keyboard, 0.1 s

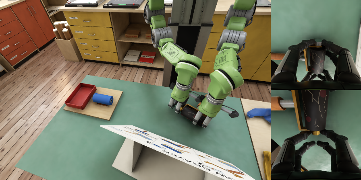R 168 574 404, 0 100 1, -67 0 -75, 22, tips 19 -18 147, 18 20 147, -18 9 143, -18 -9 143. L 265 570 321, 0 100 0, -69 0 -72, 16, tips 18 22 146, 18 -10 147, -18 -40 146, -18 36 146. Base. Camera 603, -6 73 68, 100 8 0

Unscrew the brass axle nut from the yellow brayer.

R> a1 s1 i6 l6 z5 middle 0 2 1 ring 0 -2 1 L> x15
